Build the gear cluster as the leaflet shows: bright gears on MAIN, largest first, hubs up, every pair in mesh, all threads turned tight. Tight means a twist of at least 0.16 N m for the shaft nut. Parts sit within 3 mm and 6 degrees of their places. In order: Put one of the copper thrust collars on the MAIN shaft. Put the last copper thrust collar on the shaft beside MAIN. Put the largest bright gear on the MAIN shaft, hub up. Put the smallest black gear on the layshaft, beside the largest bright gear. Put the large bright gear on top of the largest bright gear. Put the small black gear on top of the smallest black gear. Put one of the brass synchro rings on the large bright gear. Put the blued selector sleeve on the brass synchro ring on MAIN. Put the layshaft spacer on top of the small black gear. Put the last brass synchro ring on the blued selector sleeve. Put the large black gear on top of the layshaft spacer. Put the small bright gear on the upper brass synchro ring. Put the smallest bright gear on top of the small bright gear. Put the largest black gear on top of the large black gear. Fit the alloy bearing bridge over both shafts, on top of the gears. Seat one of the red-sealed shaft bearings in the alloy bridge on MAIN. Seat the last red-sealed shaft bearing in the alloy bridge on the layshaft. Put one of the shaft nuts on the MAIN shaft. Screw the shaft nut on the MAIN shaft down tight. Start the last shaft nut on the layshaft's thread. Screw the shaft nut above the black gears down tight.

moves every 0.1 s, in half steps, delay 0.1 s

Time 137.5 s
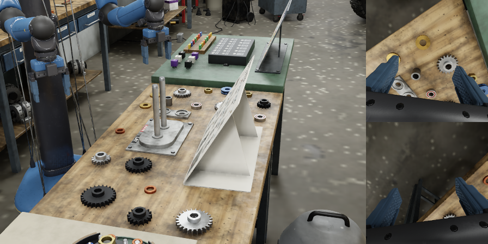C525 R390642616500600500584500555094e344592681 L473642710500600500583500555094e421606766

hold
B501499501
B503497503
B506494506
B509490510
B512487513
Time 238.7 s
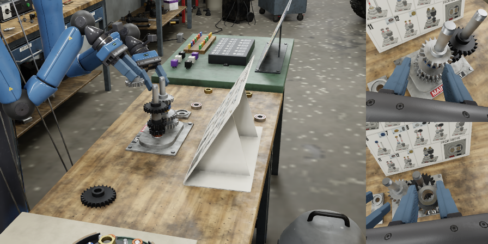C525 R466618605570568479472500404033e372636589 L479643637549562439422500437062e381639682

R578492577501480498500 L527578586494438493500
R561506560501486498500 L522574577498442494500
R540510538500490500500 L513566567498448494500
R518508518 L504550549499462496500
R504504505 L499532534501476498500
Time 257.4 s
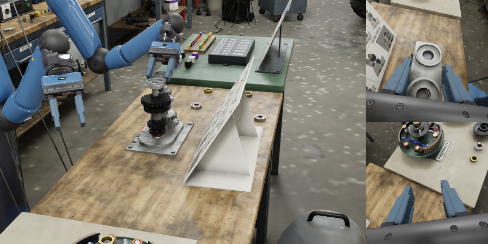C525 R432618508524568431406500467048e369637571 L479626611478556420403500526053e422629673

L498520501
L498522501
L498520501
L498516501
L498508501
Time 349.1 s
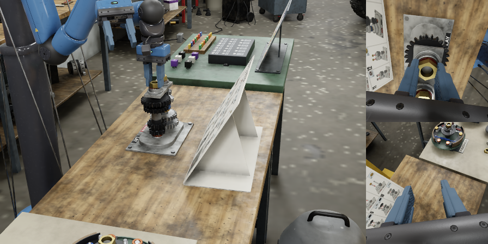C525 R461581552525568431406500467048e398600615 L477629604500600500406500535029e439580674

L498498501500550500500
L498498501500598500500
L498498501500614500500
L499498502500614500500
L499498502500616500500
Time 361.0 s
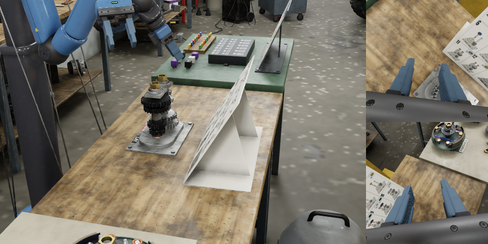C525 R461581553525568431406500467048e398600615 L495620656550585516531499405044e425599705

L475514632505484488500
L471514633507478488500
L469512633507474490500
L472504629509472487500
L481498622510470485500
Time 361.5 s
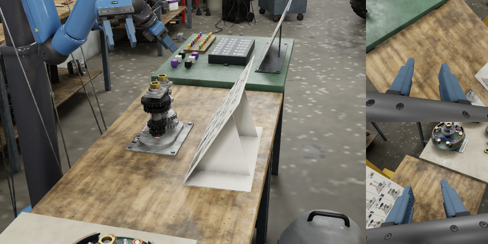C525 R461581553525568431406500467048e398600615 L488623693555578530548500412044e407602730

L493492600513474486500
L507488569513482486500
L511490538509490489500
L506496515
hold
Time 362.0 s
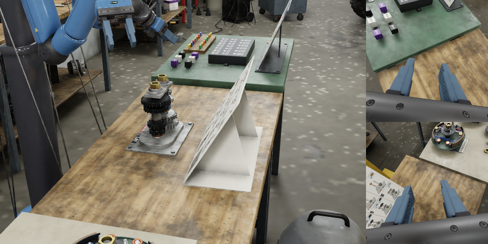C525 R461581553525568431406500467048e398600615 L488621713557568546562501422044e398601738

hold
hold
hold
hold
hold
hold
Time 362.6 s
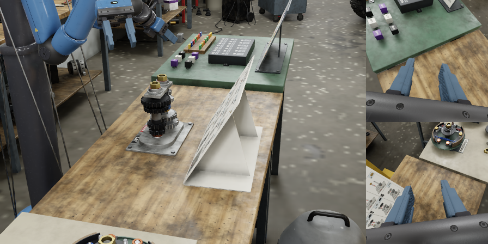C525 R461581553525568431406500467048e398600615 L488621713557568546562501422044e398601738

hold
hold
hold
hold
hold
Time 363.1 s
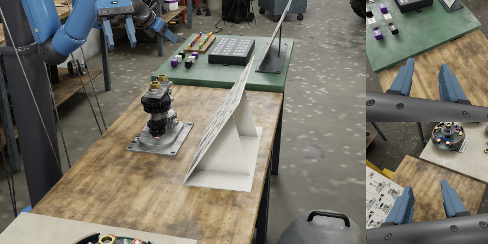C525 R461581553525568431406500467048e398600615 L488621713557568546562501422044e398601738

done
